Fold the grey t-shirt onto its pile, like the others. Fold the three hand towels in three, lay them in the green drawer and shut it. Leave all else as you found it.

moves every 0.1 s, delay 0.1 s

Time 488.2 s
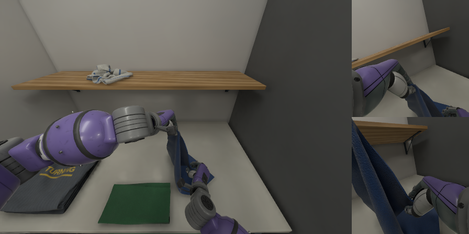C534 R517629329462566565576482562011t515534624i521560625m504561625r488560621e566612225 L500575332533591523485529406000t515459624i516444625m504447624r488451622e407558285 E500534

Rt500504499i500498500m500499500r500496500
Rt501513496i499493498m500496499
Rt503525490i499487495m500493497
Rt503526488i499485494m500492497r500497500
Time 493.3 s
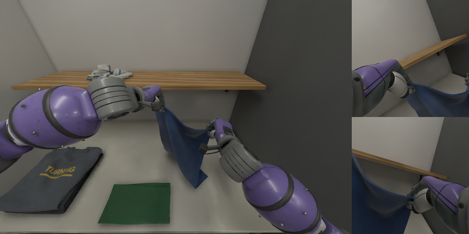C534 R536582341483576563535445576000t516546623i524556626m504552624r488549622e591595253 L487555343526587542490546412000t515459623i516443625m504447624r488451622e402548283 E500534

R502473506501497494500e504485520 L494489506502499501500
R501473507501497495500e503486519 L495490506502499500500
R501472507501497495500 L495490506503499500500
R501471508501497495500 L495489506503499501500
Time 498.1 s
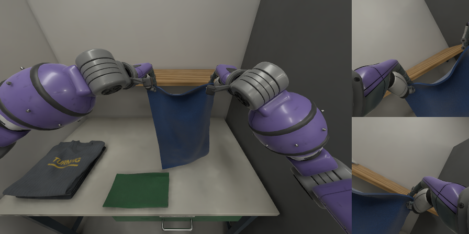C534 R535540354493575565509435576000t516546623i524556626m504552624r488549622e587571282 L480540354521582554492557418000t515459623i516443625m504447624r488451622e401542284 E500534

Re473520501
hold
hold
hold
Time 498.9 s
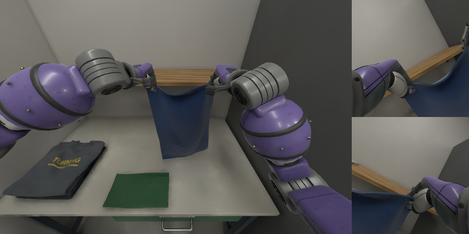C534 R535540354493576565509435576000t516546623i524556626m504552624r488549622e578579283 L480540354521582554492557418000t515459623i516443625m504447624r488451622e401542284 E500534

hold
R502500502 L502500502
R509501507499500500500 L508500507
R516501513497500500500 L514500512499500500500
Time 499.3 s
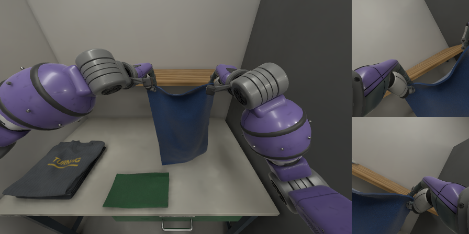C534 R536540354493575565509435576000t516546623i524556626m504552624r488549622e578579283 L480540355521582554492557418000t515459623i516443625m504447624r488451622e401542284 E500534

R520501516497499501500 L517501515
R519501516497499501500 L517500516499500500500
R518502515497500500500 L517500515499500500500
R518500515497500500500 L517499515
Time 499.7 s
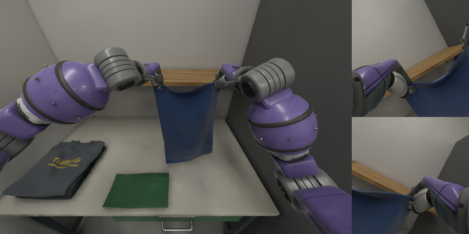C534 R542541360492578562509439579000t516546623i524556626m504552624r488549622e581577282 L486540360521582553491555417000t515459623i516443625m504447624r488451622e408542289 E500534

R518501515497499500500 L517500515499500500500
R519501515497499500500 L517500515
R519501515 L517500515
R518501515498500501500 L516500515500500500500
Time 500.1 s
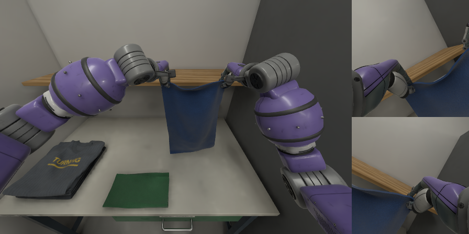C534 R550541366492581558509443581000t516546623i524556626m504552624r488549622e584575283 L493540366521583551491554416000t515459623i516443625m504447624r488451622e416542294 E500534

R519501516497500501500 L517500515499500500500
R519501516497500501500 L517500515e519493508
R519501515497500500500 L517500515499500500500
R517501513498499500500 L514500513
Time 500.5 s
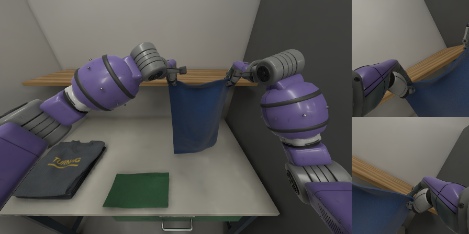C534 R558542373491583555509446584000t516546623i524556626m504552624r488549622e585572283 L500540373520584550491553415000t515459623i516443625m504447624r488451622e424540298 E500534

R510500508 L509500507
R503500503500500500500 L503500502
hold
hold
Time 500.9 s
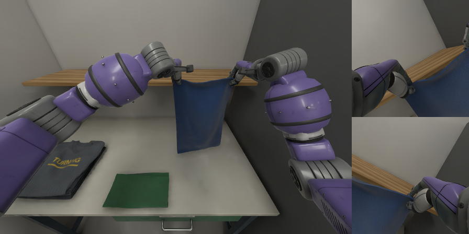C534 R562542376490584553508447585000t516546623i524556626m504552624r488549622e586570284 L504540376520584550491552415000t515459623i516443625m504447624r488451622e428539299 E500534

hold
hold
hold
hold
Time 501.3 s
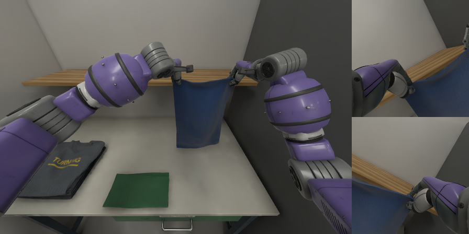C534 R562542376490584553509447585000t516546623i524556626m504552624r488549622e586570284 L504540376521584550491552415000t515459623i516443625m504447624r488451622e428539299 E500534

hold
hold
hold
hold
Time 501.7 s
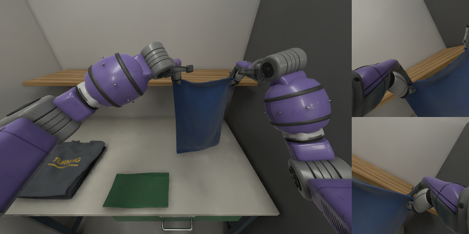C534 R562542376490584553509447585000t516546623i524556626m504552624r488549622e586570284 L504540376521584550491552415000t515459623i516443625m504447624r488451622e428539299 E500534

hold
hold
hold
hold
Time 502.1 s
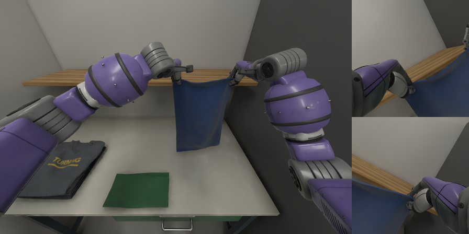C534 R562542376490584553509447585000t516546623i524556626m504552624r488549622e586570284 L504540376521584550491552415000t515459623i516443625m504447624r488451622e428539299 E500534

hold
hold
hold
hold
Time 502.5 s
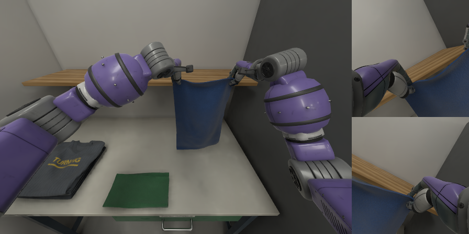C534 R562542376490584553509447585000t516545623i524556626m504552624r488549622e586570284 L504540376521584550491552415000t515459623i516443625m504447624r488451622e428539299 E500534

hold
hold
hold
hold
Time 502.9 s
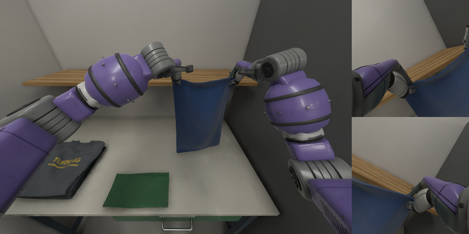C534 R562542376490584553509447585000t516545623i524556626m504552624r488549622e586570284 L504540376521584550491552415000t515459623i516443625m504447624r488451622e428539299 E500534

hold
hold
hold
hold
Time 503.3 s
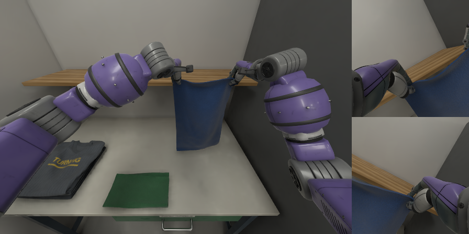C534 R562542376490584553509447585000t516545623i524556626m504552624r488549622e586570284 L504540376521584550491552415000t515459623i516443625m504447624r488451622e428539299 E500534

hold
hold
hold
hold
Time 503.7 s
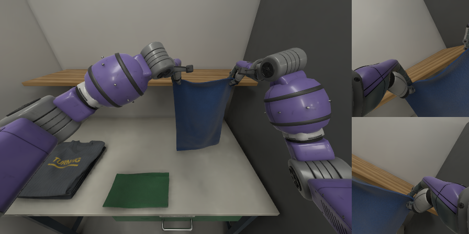C534 R562542376490584553509447585000t516545623i524556626m504552624r488549622e586570284 L504540376521584550491552415000t515459623i516443625m504447624r488451622e428539299 E500534

hold
hold
hold
hold
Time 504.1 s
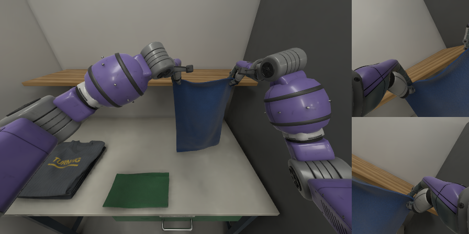C534 R562542376490584553509447585000t516545623i524556626m504552624r488549622e586570284 L504540376521584550491552415000t515459623i516443625m504447624r488451622e428539299 E500534

hold
hold
hold
hold
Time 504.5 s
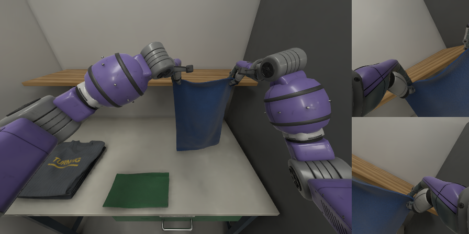C534 R562542376490584553509447585000t516545623i524556626m504552624r488549622e586570284 L504540376521584550491552415000t515459623i516443625m504447624r488451622e428539299 E500534

hold
hold
hold
hold
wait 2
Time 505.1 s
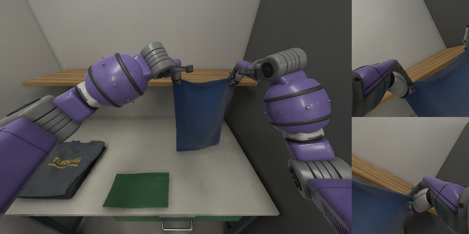C534 R562542376490584553509447585000t516545623i524556626m504552624r488549622e586570284 L504540376521584550491552415000t515459623i516443625m504447624r488451622e428539299 E500534

hold
R500509497499500500500 L500509497499500500500
R500518494498500500500 L500519494498500501500
R500524492497500500500 L499524492497500501500
R500523490497500500500 L500522490
R500522489497500500500 L500522489498500500500
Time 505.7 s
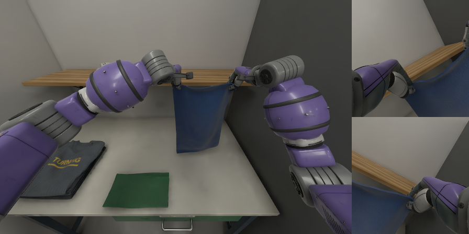C534 R562548374490585551509449586000t516545623i524556626m504552624r488549622e587573281 L504546374520585548491550414000t515459623i516443625m504447624r488451622e427543299 E500534

R500523488497500500500 L500523488497500500500
R500521487497500500500 L500521487497500500500
R500521485497499500500 L500522485497500501500e494508497
R500521482497499500500 L500522483497500501500e494507497
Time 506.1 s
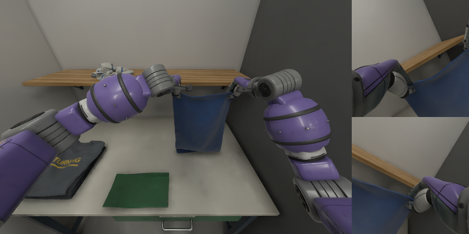C534 R562557369490587548509453588000t516545623i524556626m504552624r488549622e589578276 L504555369520587545491547412000t515459623i516443625m504447624r488451622e425548297 E500534

R501522480497499501500 L500522480497500500500
R500520479497499501500 L500520479497500500500
R500520478497499500500 L500521478496500501500
R500520476496499500500 L500521477496500501500
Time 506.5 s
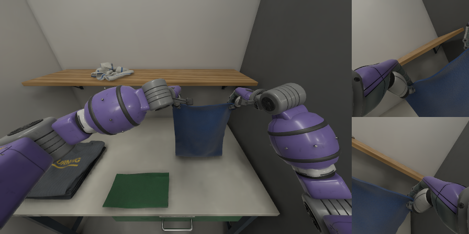C534 R562566361489589544508456590000t516545623i524556626m504552624r488549622e592584268 L504564361519589542491544411000t515459623i516443625m504447624r488451622e422552295 E500534

R500521475496499500500 L500521475497500500500
R500521475496499500500 L500521474497500500500
R500520475497499500500 L500520475497500500500e496508495
R501520476497499500500 L501519476497500501500
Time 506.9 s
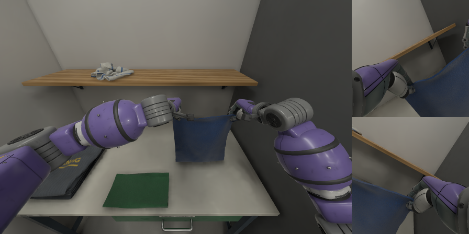C534 R562574351489591540507460592000t516545623i524556626m504552624r488549622e595588259 L504573351519591538491540409000t515459623i516443625m504447624r488451622e420557293 E500534

R500521476496498501500 L500521476496500501500
R500521477 L500521477496500501500
R500520479497499500500 L500521479497500500500
R500521479496499500500 L500521479497500500500
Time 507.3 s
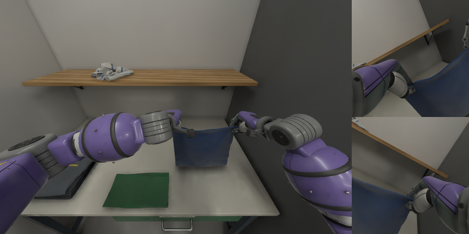C534 R562583341487592536505464593000t516545623i524556626m504552624r488549622e597592248 L504581341518592534490536407000t515459623i516444625m504447624r488451622e418561291 E500534

R500520480496499500500 L500521480496500500500
R500520481496499500500 L501520481496500501500
R500520482496499500500 L500521482496500501500e500508496
R500521482496499500500 L500521481496500501500e499508495
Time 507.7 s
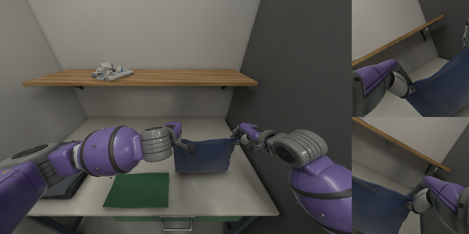C534 R562591332487594532504469595000t516545623i524556626m504552624r488549622e598594238 L504590333518594529490531406000t515459623i516444625m504447624r488451622e418566288 E500534

R500521482496498500500 L500521482496500500500e499509495
R500520482496498500500 L500520483497500500500e500510494
R501522482496499500500 L500522483496500501500
R500520483497499500500 L500519483497500501500
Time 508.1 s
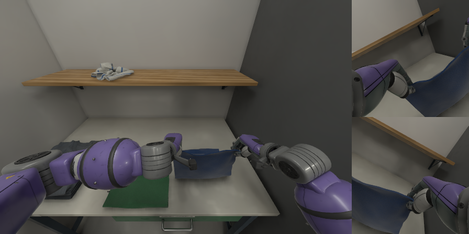C534 R562600325486596526502474597000t516545623i524556626m504552624r488549622e599595229 L504599325518595524490526404000t515459624i516444625m504447624r488451622e417570286 E500534

R500521483496499500500 L500521483496500500500
R500520484496499500500 L500521484496500500500
R500519485496499500500 L500520485497500500500
R500512490 L500513490498500500500
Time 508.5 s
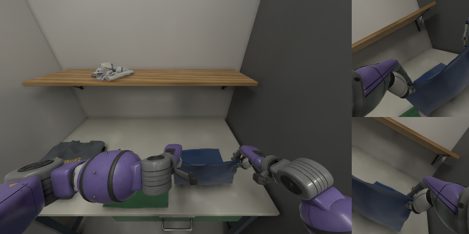C534 R562608318486597521501479598000t516545623i524556626m504552624r488549622e599595220 L504607318517597520490521403000t515459624i516444625m504447624r488451622e417575283 E500534

R500505496 L500505496
hold
hold
hold
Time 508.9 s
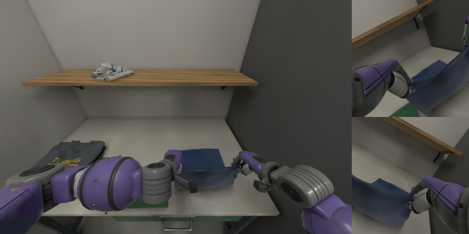C534 R562611315486597519500480598000t516545623i524556626m504552624r488549622e599595217 L504610315517597518490520402000t515459624i516444625m504447624r488451622e417577282 E500534

hold
hold
hold
hold
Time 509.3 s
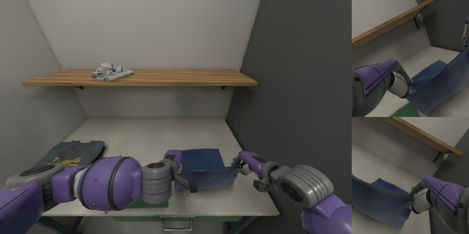C534 R562611315486597519500481598000t516545623i524556626m504552624r488549622e599595218 L504610316517597518490520402000t515459624i516444625m504447624r488451622e417576282 E500534

hold
hold
hold
hold
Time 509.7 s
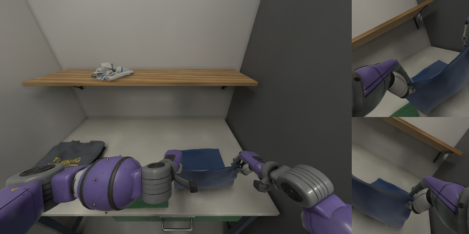C534 R562611315486597519500481598000t516545623i524556626m504552624r488549622e599595217 L504610316517597518490520402000t515459624i516444625m504447624r488451622e417576282 E500534

R502513498497500500500 L501513496497500501500
R503525496495500500500 L503526492494500501500e503507497
R503532496493500500500 L504532492493500501500e504508496
R503530498493500500500 L503530495493500501500
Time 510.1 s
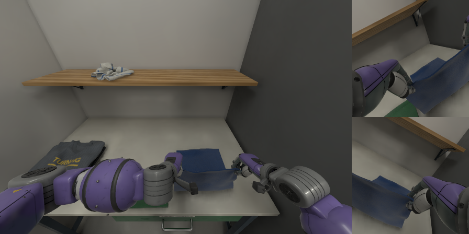C534 R563616314486598516500484599000t516545623i524556626m504552624r488549622e598595216 L504615314516598514490516402000t515459624i516444625m504447624r488451622e418578281 E500534

R504527501495499500500 L502528500495500500500
R503526503497499500500 L502528503497499500500
R503524506498499500500 L502526506498499500500
R502523508498499500500 L502525508498499500500
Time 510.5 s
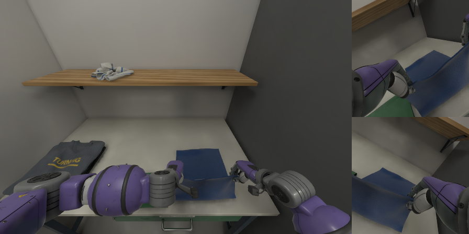C534 R564628314485599508500492600000t516545623i524556626m504552624r488549622e597596216 L505627313516599507490509401000t515459624i516444625m504447624r488451622e419582279 E500534

R502523511497498500500 L501524510497499500500e505503500
R501521512 L501522511e505502502
R501520513498499500500 L501520513498499500500
R501520513498499500500 L500520513498498500500
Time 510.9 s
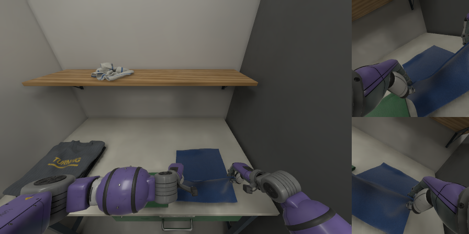C534 R565637318485599505497495600000t516545623i524556626m504552624r488549622e596597220 L506637317515599504492505400000t515459624i516444625m504447624r488451622e422584278 E500534

R500518515 L500518515498498500500
R500517516499500500500 L500519516
R500517518498500500500 L500518519499498500500
R501516521498499500500 L500517521499498500500
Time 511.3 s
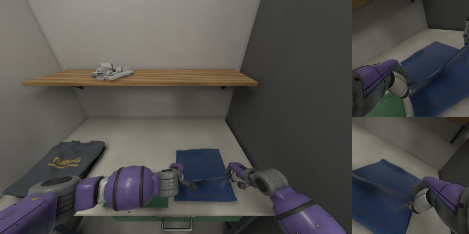C534 R565645324485599502496497600000t516545623i524556626m504552624r488549622e593599226 L506645323515599501494502400000t515459624i516444625m504447624r488451622e425585279 E500534

R501515522 L501515522498498500500
R500513521499499500500 L500513522498498500500
R500508514 L500508514e508497505
hold
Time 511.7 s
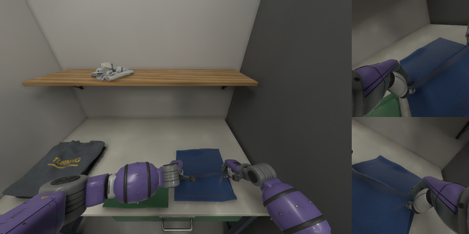C534 R565651332485599499495500600000t516545623i524556626m504552624r488549622e590601235 L506651331515599499496500400000t515459624i516444625m504447624r488451622e429586280 E500534

L500500500
R500500499
hold
hold
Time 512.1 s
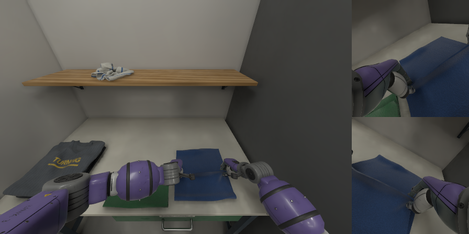C534 R565652334485599499495500600000t516545623i524556626m504552624r488549622e590601237 L506652333515599499497500400000t515459624i516444625m504447624r488451622e430585281 E500534

R500505503500500497500 L501504503500500503500
R499508506500500495500 L501508506500500505500
R499507506500500495500t501517492i496486494m500497499r500502500 L501506506500500504500t502479491i503515494m500503499r500498500
R500502505t500502499i497494498m500501501r500505500 L500502505t501493497i504507497m500498500r500494500
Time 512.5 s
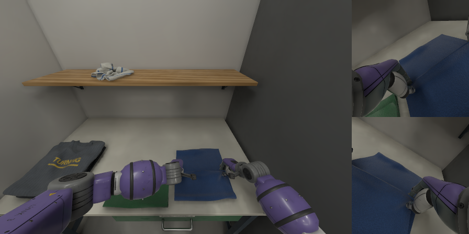C534 R565654335489599499495500600000t516545623i524556626m504552624r488549622e588601238 L506655334511599499497499400000t515459624i516444625m504447624r488451622e432586282 E500534

R500500503t499490501i498502499m500507501r500507500 L500500503t500505501i504498500m500494502r500489500
R500500503t499491502i498501500m500505502r500506500 L500500503i503499500m500495501r500493500
R500500502t499484502i497505499m500512502r500508500 L500500503t498509501i502494500m500492501r500492500
R500500503t499488502i497500499m500509502r500504500 Lt498505500i501497500m500497500r500498500
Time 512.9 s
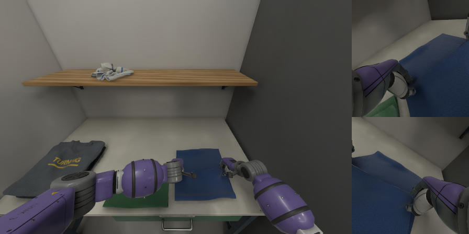C534 R565655337491600499495500600005t516539624i523561626m504555624r488556622e587601240 L506655336510599499497500400006t516463624i521443625m504442625r488442622e434585282 E500534

R500500502t500488500i497504498m500514501r500508500 L500500502t499507500i500493500m500494500r500494500
R500500502t500499500i498498498m500510502r500503500 Lt500501500i500498500m500499500r500498500
Rt500497500i499503498m501513501r500507500 L500500502t500505500i500494500m500494500r500494500
R500500502t500499500m501511501 L500500502t500502500i500498500m500498500r500498500
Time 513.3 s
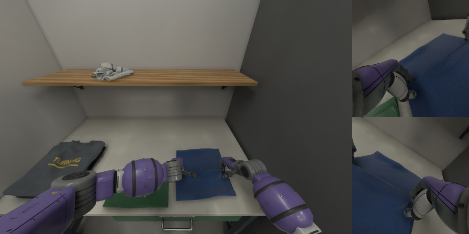C534 R565654338491600499495500600023t515528624i520568626m504564624r488563621e587601241 L506655337510599499497500400018t515470625i521437625m504437625r487437622e434585282 E500534

R500500503t500496500i499503498m501514501r500506500 L500500503t500507500i500494500m500494500r500493500
R500500504i499500499 L500500503t500502500i500498500m500499500r500498500
R500500504t500495500i499500499m501513501r500505500 L500500504t500506500i500494500m500494500r500494500
R500500505t500495500i499499499m501512501r500505500 L500500505t500502500i500498500m500498500r500499500
